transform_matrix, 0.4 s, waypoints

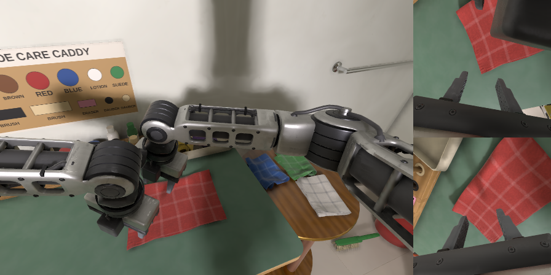R 473 47 873, 19 17 -97, -46 -86 -24, 54. L 370 106 873, 20 16 -97, -46 -85 -24, 54. Base. Head -10 37. Camera 126 -15 1266, 79 -14 -60, -17 -99 0
right matrix: 0.868 -0.458 0.191 0.473 -0.489 -0.856 0.168 0.047 0.087 -0.239 -0.967 0.873; gripper: 0.054
left matrix: 0.865 -0.460 0.199 0.370 -0.492 -0.855 0.164 0.106 0.095 -0.240 -0.966 0.873; gripper: 0.054
base: 0.000 0.000 0.000
head: -0.173 0.647

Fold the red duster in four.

right matrix: 0.992 -0.108 0.057 0.507 -0.114 -0.988 0.108 0.113 0.045 -0.113 -0.993 0.855
left matrix: 0.991 -0.116 0.061 0.383 -0.122 -0.987 0.104 0.106 0.048 -0.111 -0.993 0.854
